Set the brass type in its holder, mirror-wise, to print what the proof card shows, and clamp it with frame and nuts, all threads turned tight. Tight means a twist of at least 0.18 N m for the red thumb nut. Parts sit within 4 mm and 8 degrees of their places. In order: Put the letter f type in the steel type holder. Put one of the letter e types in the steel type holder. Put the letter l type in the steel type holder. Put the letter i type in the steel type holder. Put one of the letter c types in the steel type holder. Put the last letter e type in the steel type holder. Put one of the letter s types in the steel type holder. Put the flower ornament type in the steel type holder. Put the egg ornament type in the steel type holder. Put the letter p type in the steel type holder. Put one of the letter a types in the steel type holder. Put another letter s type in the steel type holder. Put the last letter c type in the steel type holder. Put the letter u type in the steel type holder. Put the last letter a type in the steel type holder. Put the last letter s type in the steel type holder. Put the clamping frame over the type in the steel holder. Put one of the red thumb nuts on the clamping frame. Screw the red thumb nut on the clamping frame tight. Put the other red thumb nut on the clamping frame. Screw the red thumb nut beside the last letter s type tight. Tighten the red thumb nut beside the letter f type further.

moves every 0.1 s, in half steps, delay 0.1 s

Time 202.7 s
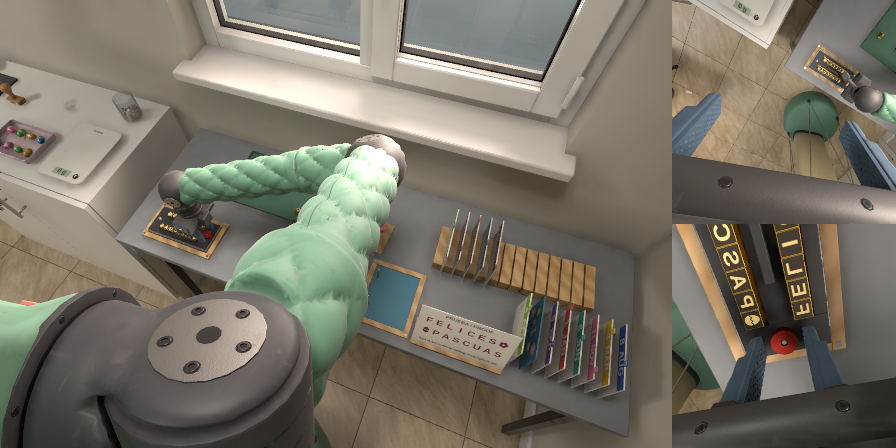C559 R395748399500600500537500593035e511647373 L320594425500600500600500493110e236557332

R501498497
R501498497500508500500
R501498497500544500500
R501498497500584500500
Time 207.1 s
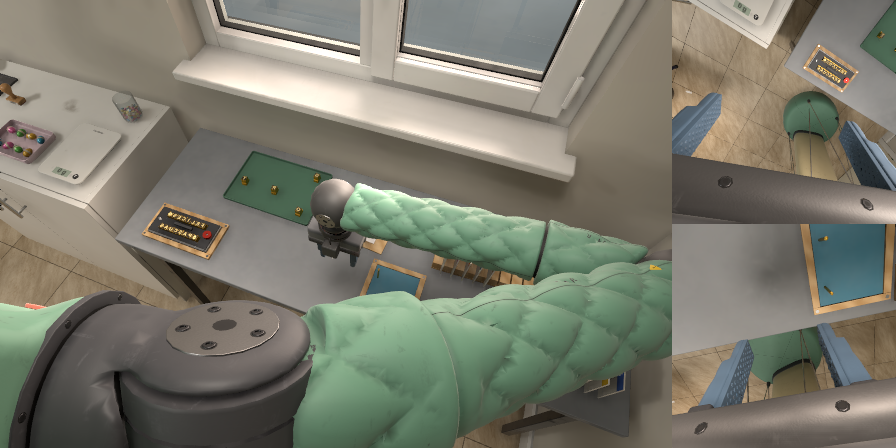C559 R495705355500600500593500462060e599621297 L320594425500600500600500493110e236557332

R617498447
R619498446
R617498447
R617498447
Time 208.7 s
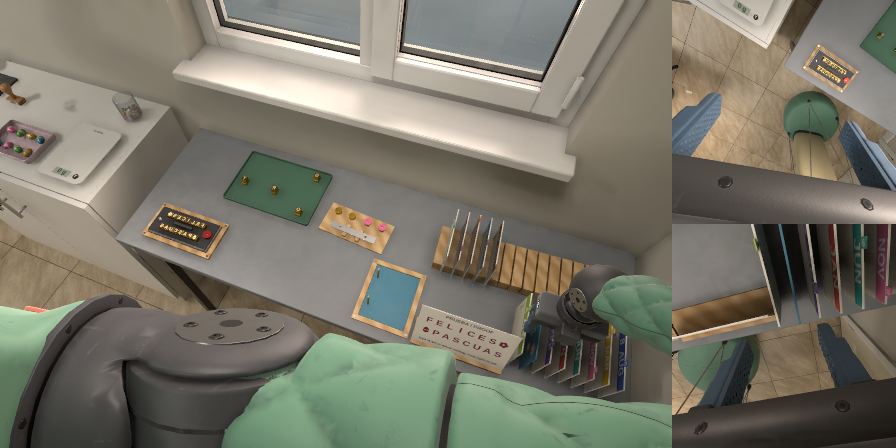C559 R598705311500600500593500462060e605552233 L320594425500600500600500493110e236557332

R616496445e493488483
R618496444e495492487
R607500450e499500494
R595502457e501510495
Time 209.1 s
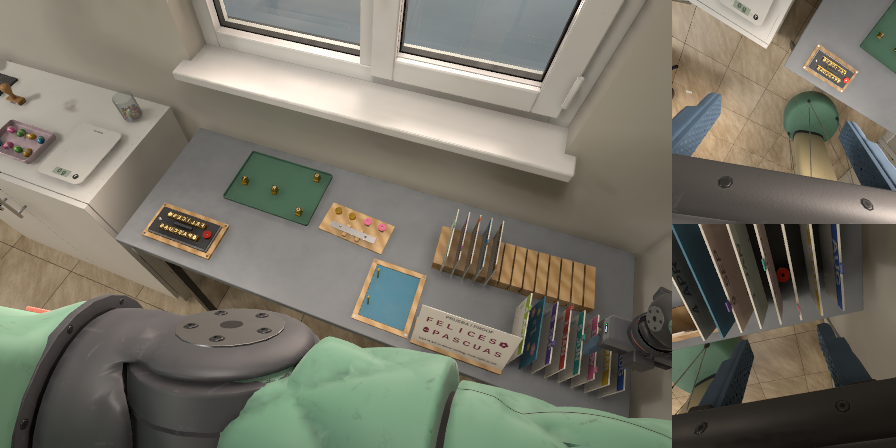C559 R623706299500600500593500462060e603548229 L320594425500600500600500493110e236557332

R573506467e503516498
R550510474e505516504
R521504488
R504500495
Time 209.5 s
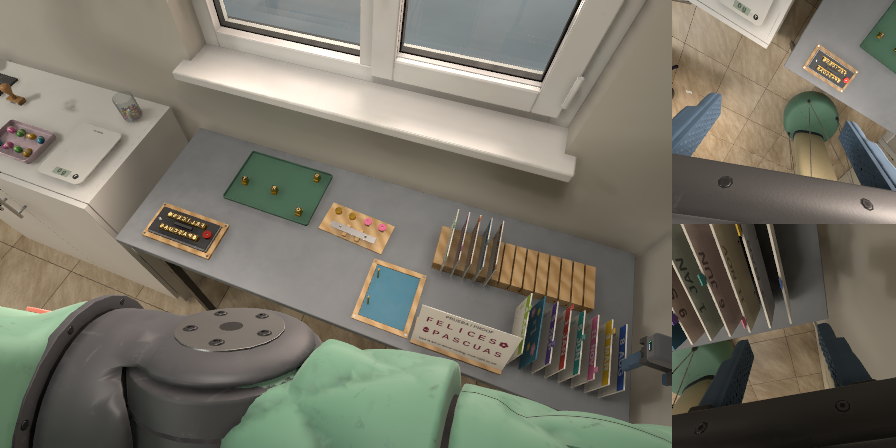C559 R638708293500600500593500462060e603550228 L320594425500600500600500493110e236557332

hold
hold
hold
R499496498
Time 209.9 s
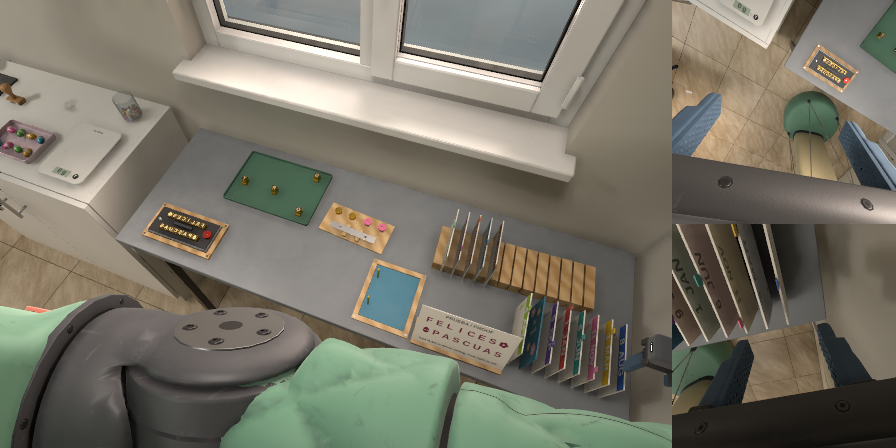C559 R638708293500600500593500462060e603550228 L320594425500600500600500493110e236557332

hold
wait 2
R485506495510500497460
R472520491517500493460
R466526489524500489460
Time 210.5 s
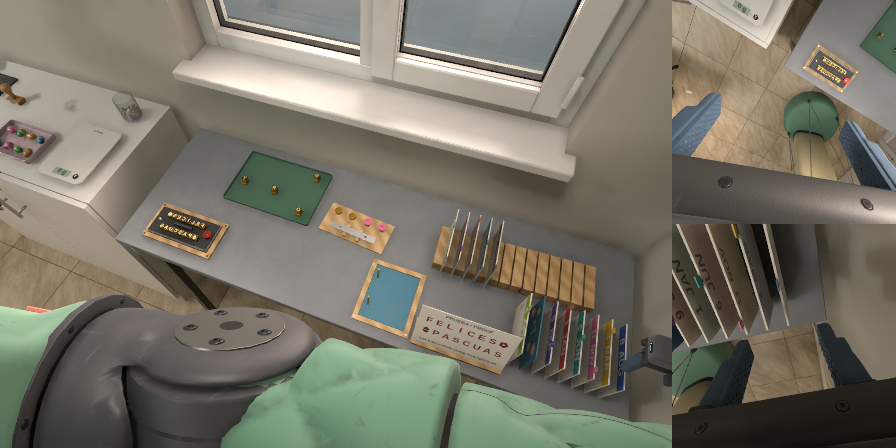C559 R637709293501600502593500462060e603550228 L320594425500600500600500493110e236557332

R468526488528500489460
R472520491526500490475
R475516493520500491500
R481514495517500493500
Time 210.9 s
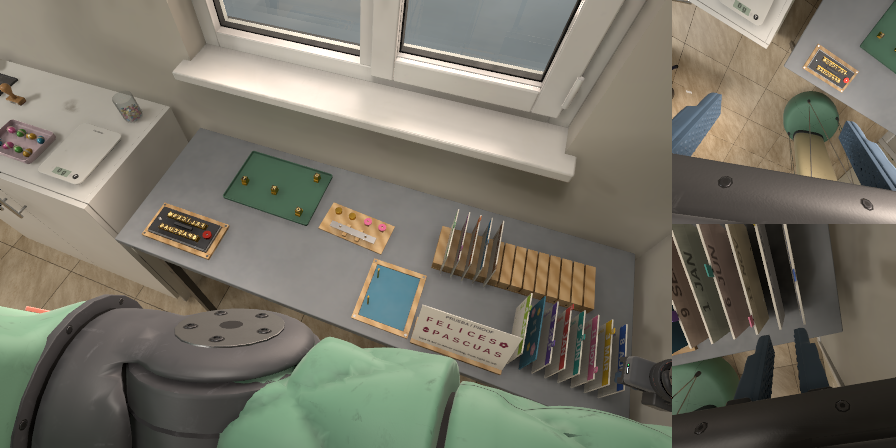C559 R631715291509598520593500462019e603548228 L320594425500600500600500493110e236557332

R482512497518500495500
R484508496515500494500
R484506493511500496500e487540441
R485506495511500496500e487538450
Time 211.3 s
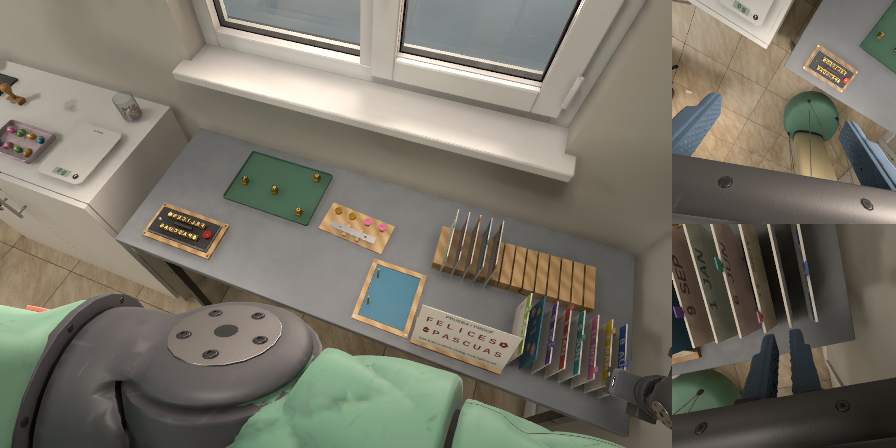C559 R627718291513594531593500462012e601554217 L320594425500600500600500493110e236557332

R485508495510500494500e486540451
R482510497510500494500
R479512496511500496500
R480514493513500495500e475556440
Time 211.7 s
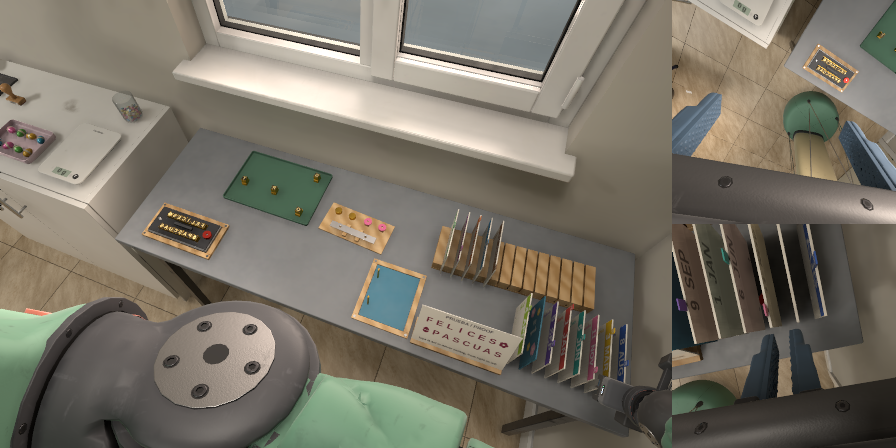C559 R624720290516591538593500462012e597563204 L320594425500600500600500493110e236557333

R484510493510500497500e483540462
R491504496
hold
hold
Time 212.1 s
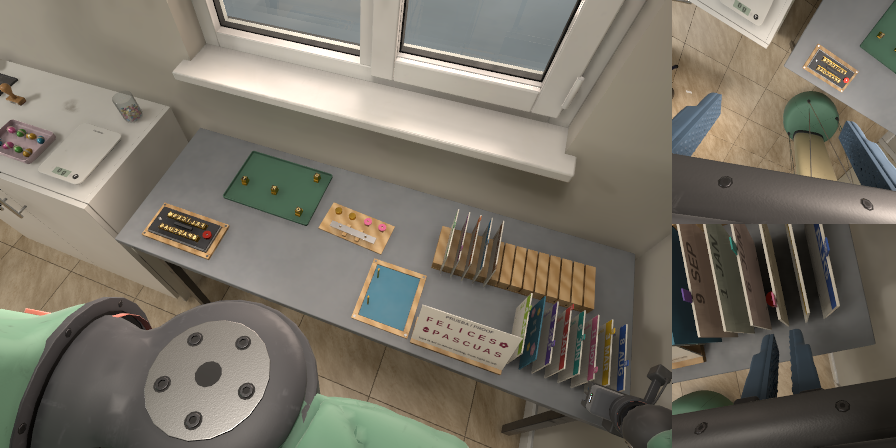C559 R621723289518588544593500462012e593571195 L320593425500600500600500493110e236557333

hold
Re505496509
Re507490512
Re510486517
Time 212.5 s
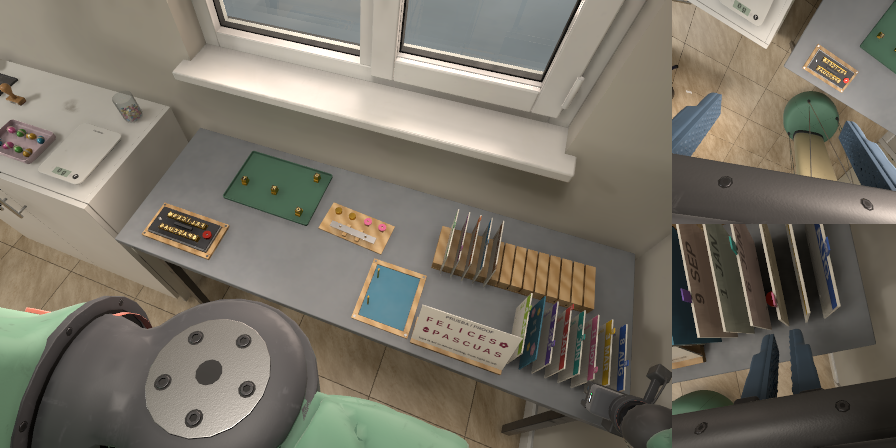C559 R621723289518588544593500462012e593571195 L320594425500600500600500493110e236557333

R498496497e511490524
Re512488525
Re511492524
Re510492522
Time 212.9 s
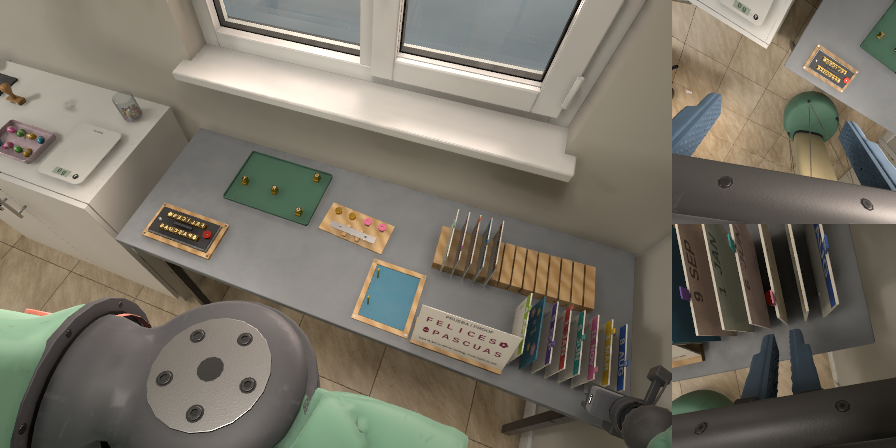C559 R621723289518588544593500462012e595569199 L320594425500600500600500493110e236557333

Re510492522
Re509492520
Re508492518
Re508492518
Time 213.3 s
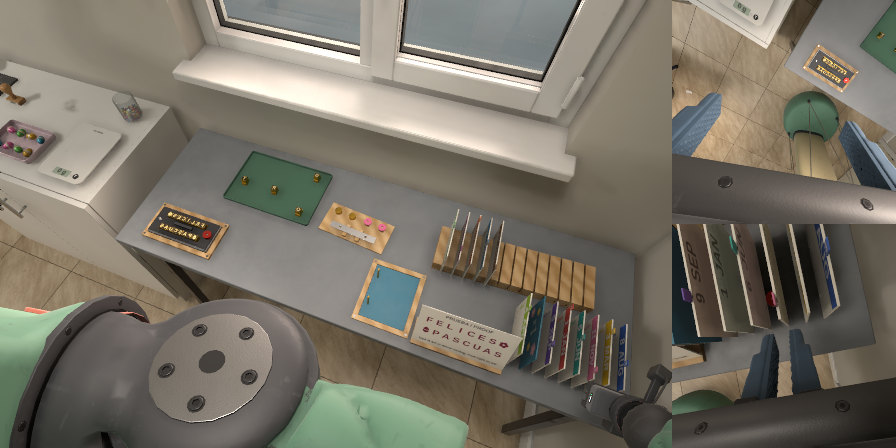C559 R621723289518588544593500462012e596566202 L320594425500600500600500493110e236557333

Re509490520
Re509490520
Re509490520
Re509494525
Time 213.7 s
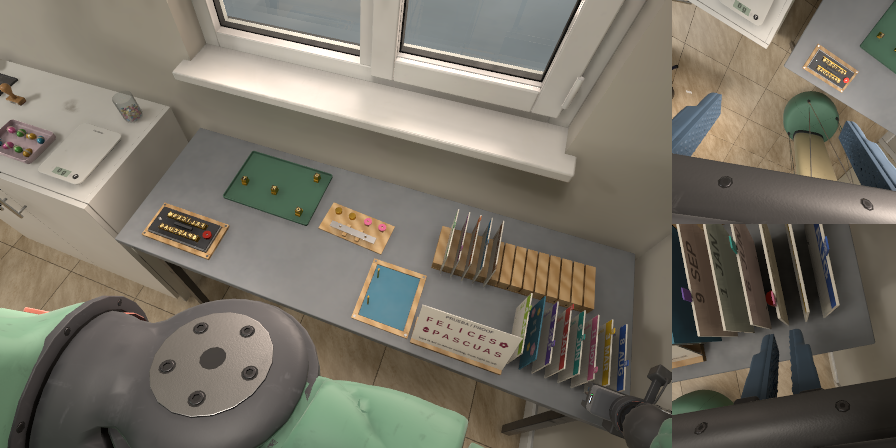C559 R621723289518588544593500462012e597565204 L320594425500600500600500493110e236557333

Re509490525
Re509494525
Re509494525
Re509494525
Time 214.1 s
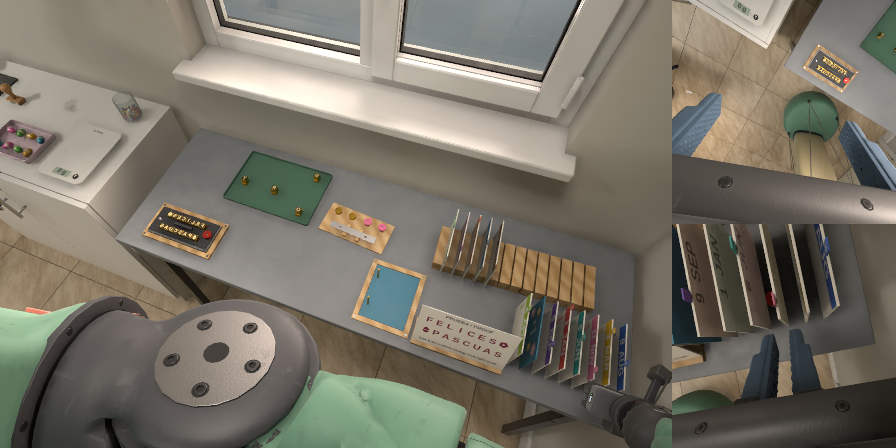C559 R621723289518588544593500462012e599563208 L320594425500600500600500493110e236557333

Re508494523
Re508492523
Re509490525
Re511490531
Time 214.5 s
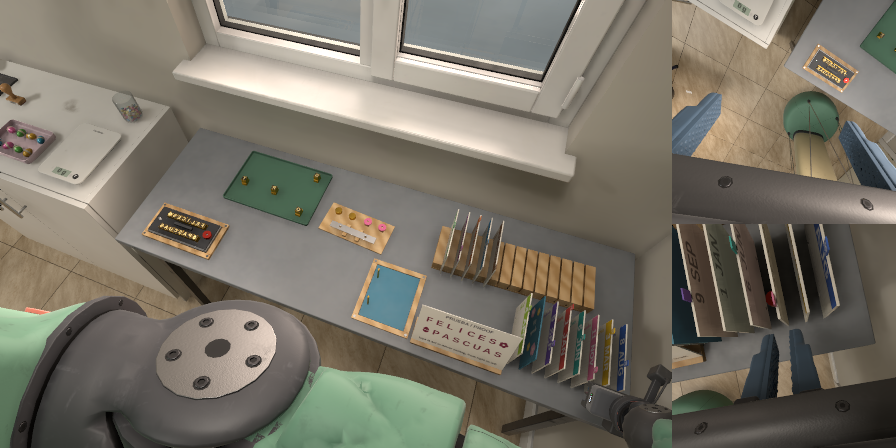C559 R621723289518588544593500462012e600561211 L320594425500600500600500493110e236557333

Re510490529
Re509492527
R499496498e509490527
Re510490534
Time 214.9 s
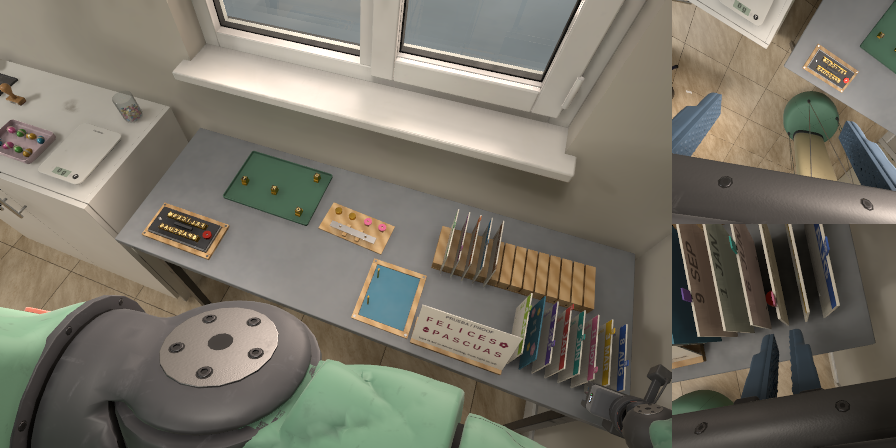C559 R621723289518588544593500462012e601559215 L320594425500600500600500493110e236557333

Re510490534
Re510490534
R498498497502500499503e509492532
R499508498509500495500e507512517
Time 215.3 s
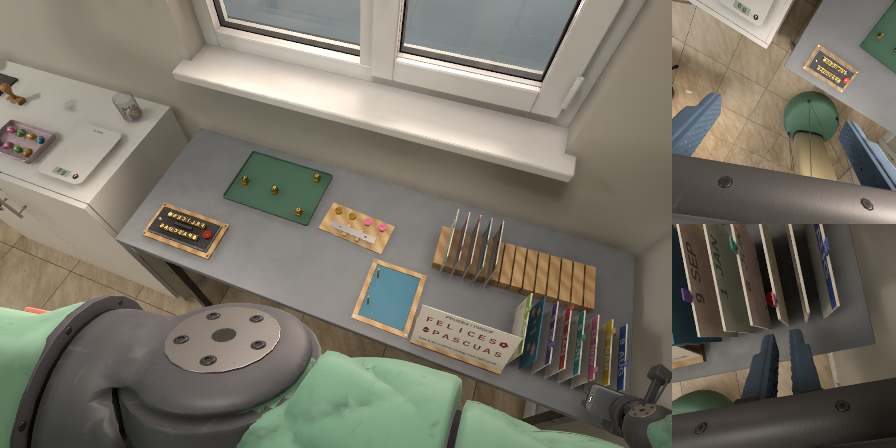C559 R621723289518588544593500462012e603557221 L320594425500600500600500493110e236557333

R499520498517500493500e505536501
R500524500525500491500e508544507
R499526498528500489500e513544523
R497524499530500488500e514546529
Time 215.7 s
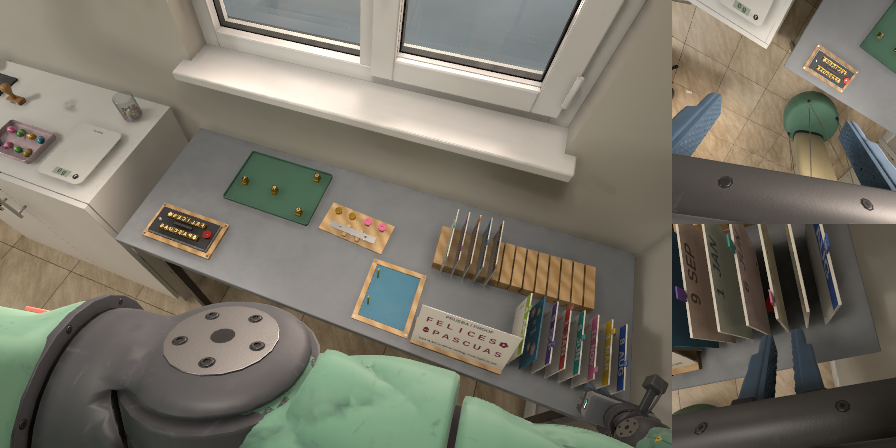C559 R622727289522582553593500462015e604562222 L320594425500600500600500493110e236557333

R498522501528500489500e513548532
R498520501528500489500e514554540
R497520499530500488500e517554555
R499518498529500486500e517558578
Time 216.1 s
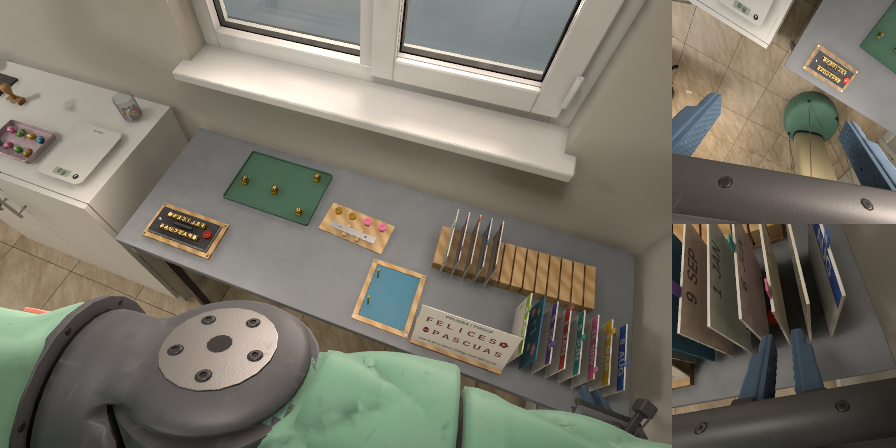C559 R622732290528567569593500462015e607572229 L320594425500600500600500493110e236557333

R500516500527500487500e518560600
R496516498522500490500
R496506498514502492500
hold
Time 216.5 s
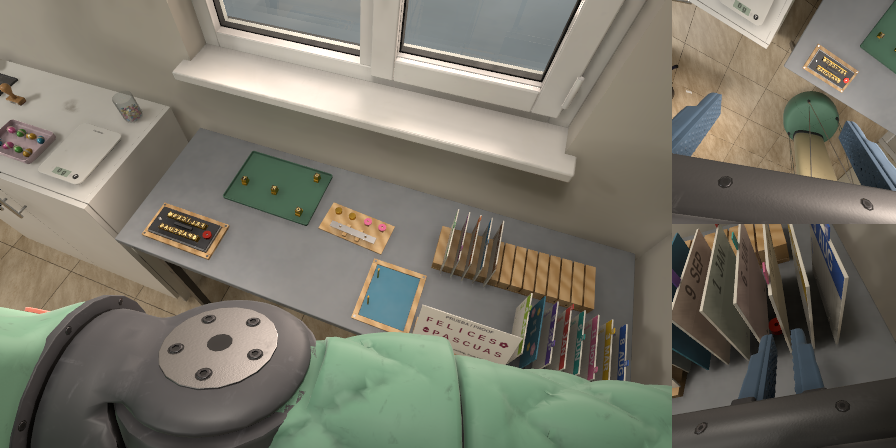C559 R622737290532550581593500463015e610584246 L320594425500600500600500493110e236557333

R498496497
hold
hold
R497500502490484474500
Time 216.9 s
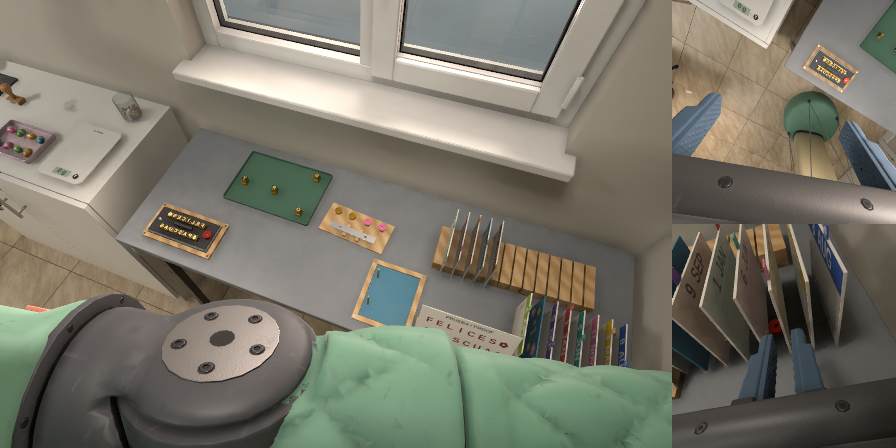C559 R621737289534547582593499462015e610586249 L320594425500600500600500493110e236557332

R495502503481468446500
R492502502477462431500
R493502499475460424500
R491502500472458419500
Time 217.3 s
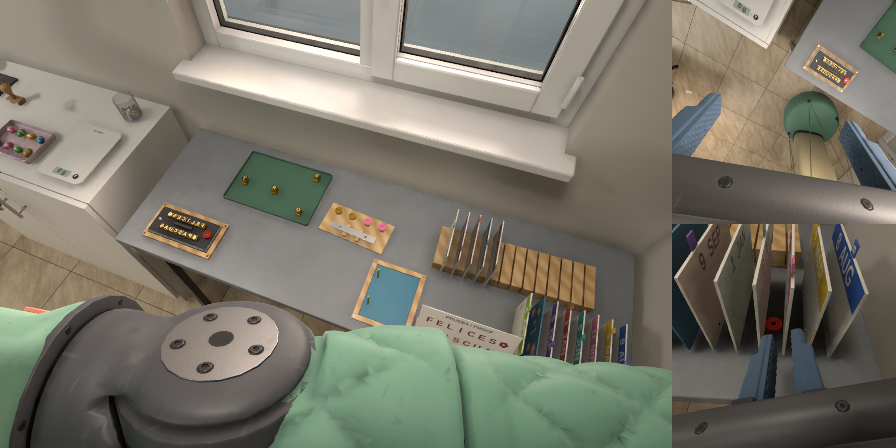C559 R621738290534545583592466481015e610588251 L320594425500600500600500493110e236557333

R491502500471458417500
R490502499470458416500
R489502501469458414500
R489504501469458409500
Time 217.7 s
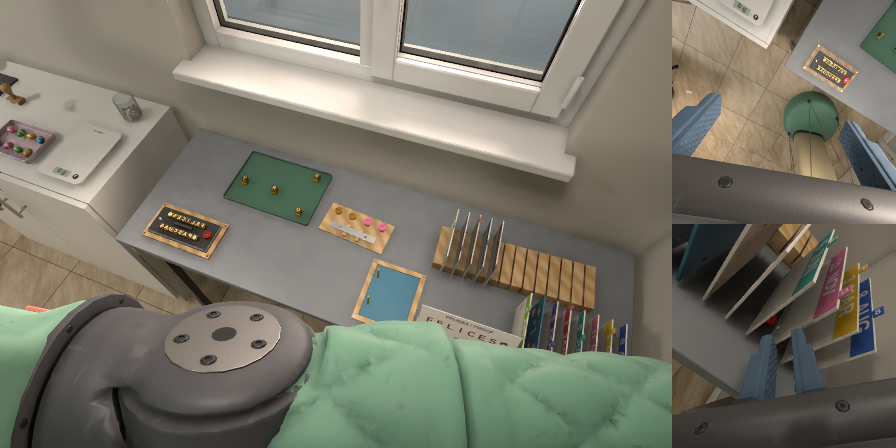C559 R619739290534542584556419518015e610591255 L320594425500600500600500493110e236557332

R491504500470458411500
R491504500469458409500
R490502503468460408500
R489502501469462409500
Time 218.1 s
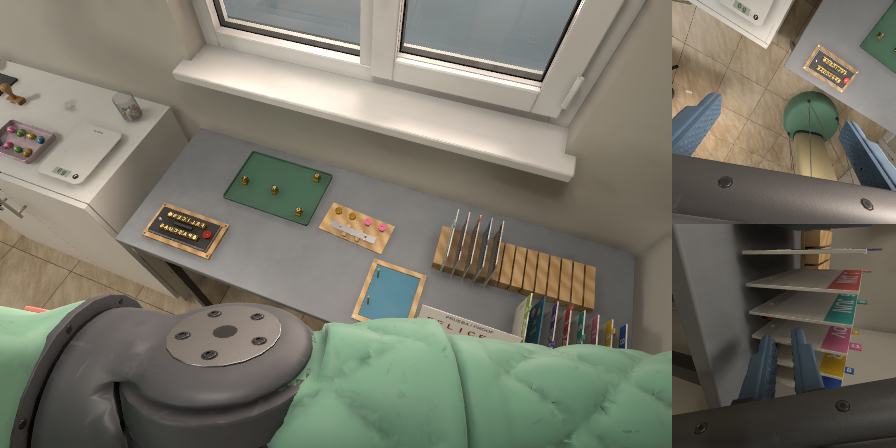C559 R617740291534539585486412546015e610595259 L320594425500600500600500493110e236557332

R490502499471464413500
R491502500473466416500
R492502502474468423500e498514492
R493500499475472427500e499506487
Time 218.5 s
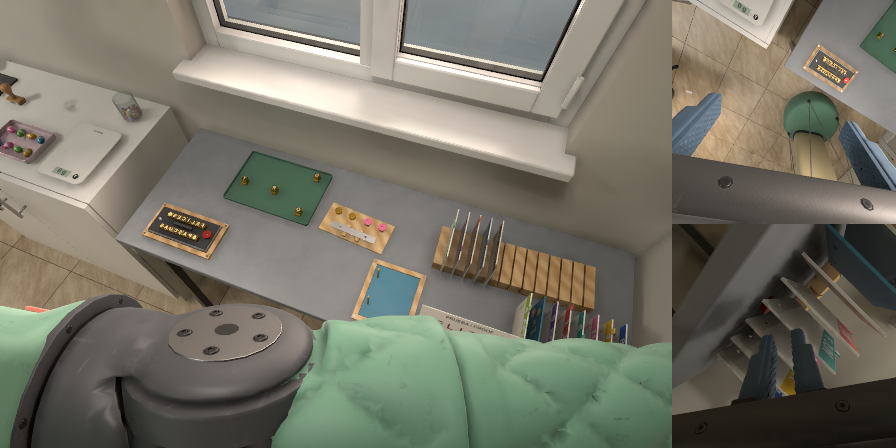C559 R616742292535535587427453549015e609599262 L320594425500600500600500493110e236557332

R494500497476474429500
R494500501484482452500
R497498499495492482500
R497496499498498497500
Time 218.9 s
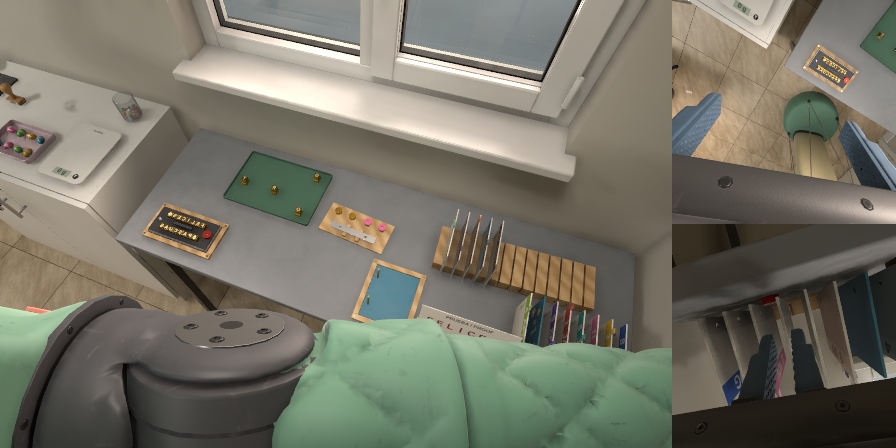C559 R614742292535533588407498538015e609601261 L320594425500600500600500493110e236557332

hold
hold
R501500506
R503502514503502501500
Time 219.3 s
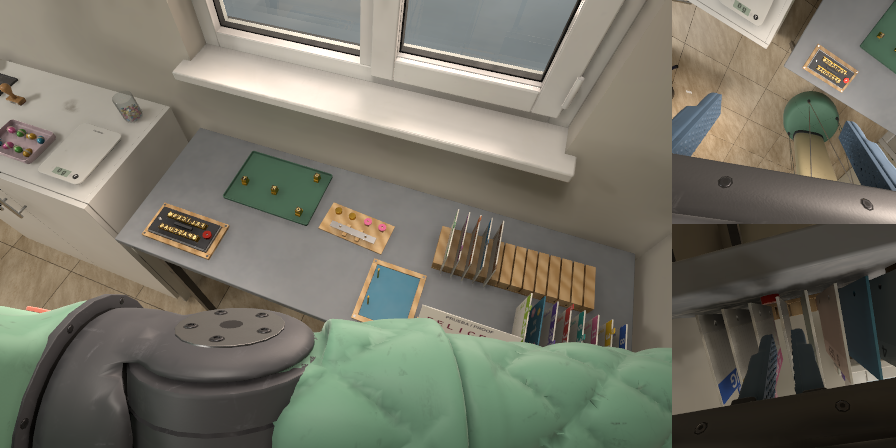C559 R614742292535533588407500537015e609601261 L320594425500600500600500493110e236557332

R508506523e498510497
R511508528e499506494
R513508532e499506494
R511508535e498510501
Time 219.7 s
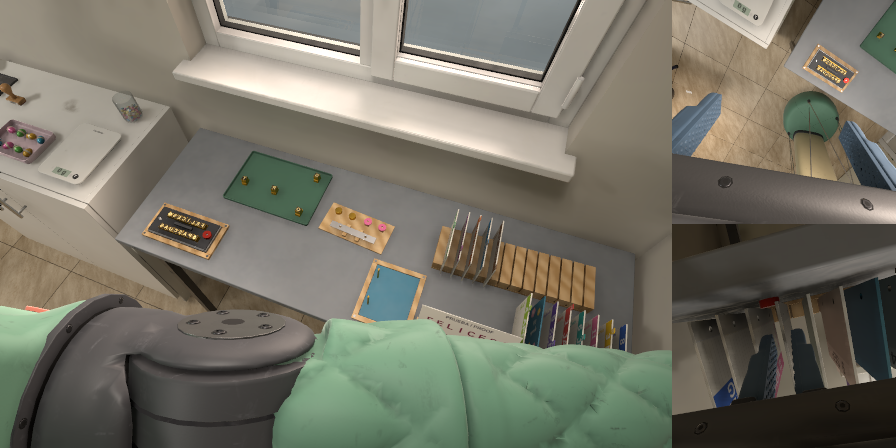C559 R616744297536532588407500538015e609602260 L320594425500600500600500493110e236557332

R513508534e498508501
R514510536
R512510533
R512506533
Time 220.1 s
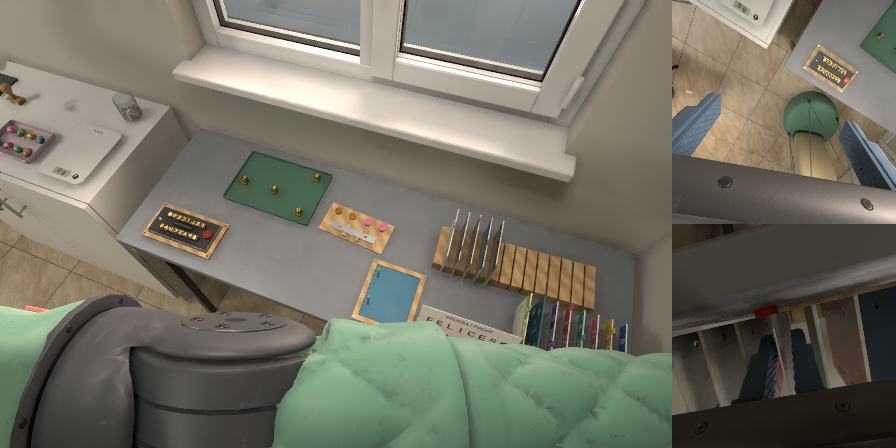C559 R619747304536532588407499538015e608604260 L320594425500600500600500493110e236557332

R511504528
R509504525
R506504519
R505504513
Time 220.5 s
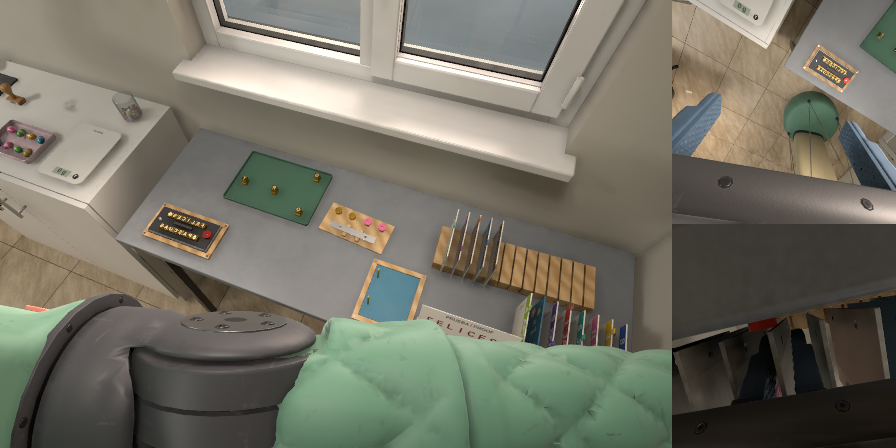C559 R622749311536532588407499538015e608605262 L320594425500600500600500493110e236557332

R501504506
R498506501
hold
hold
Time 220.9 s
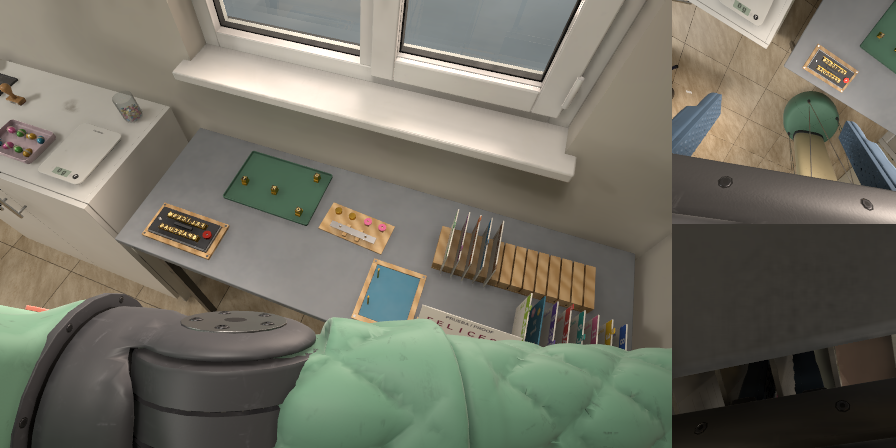C559 R623751313536532588407499538015e608607263 L320594425500600500600500493110e236557332

hold
R497498495
R495498491
R495498487497500499500
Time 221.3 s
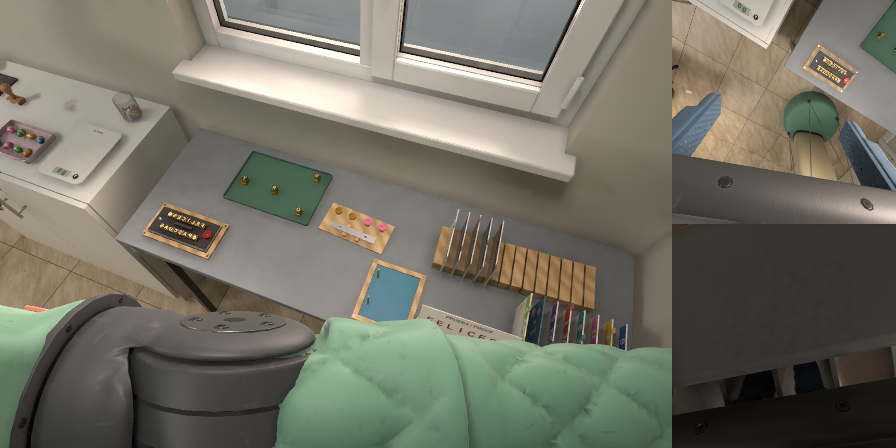C559 R623751313536532588407499538015e608607263 L320594425500600500600500493110e236557332

R492500482496500500500
R490500478493500504500
R488500475490500506500
R487500473487500505500
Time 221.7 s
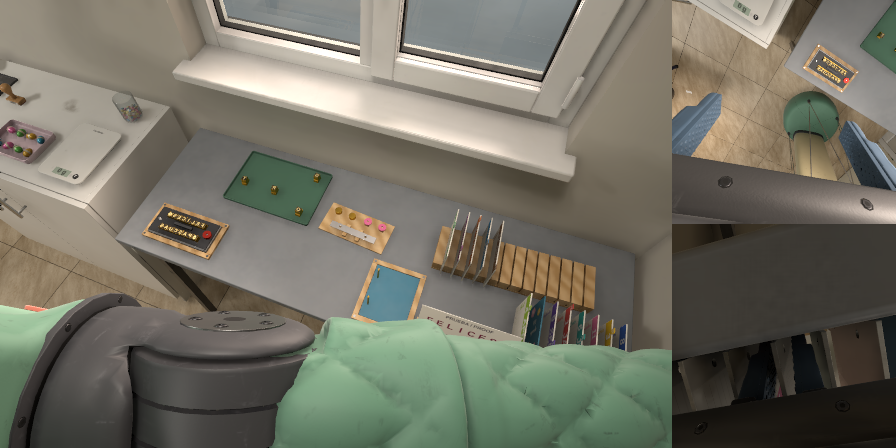C559 R621751310535536587407500538015e608606262 L320594425500600500600500493110e236557332

R486502471487500505500
R488502470487500505500
R488502470485500506500
R489502472485500506500
